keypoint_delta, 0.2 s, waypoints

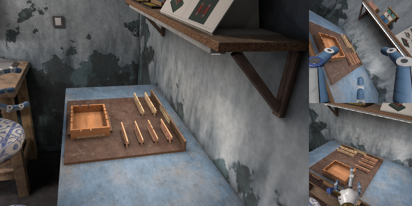R -435 351 822, 68 7 73, 70 -37 -62, 111, tips 0 -66 147, 54 31 147, -54 31 147. Base. Camera 666, 2 42 91, 100 -6 0

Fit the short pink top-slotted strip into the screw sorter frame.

R500500500512494489488506511t500507500i490494500m510494500
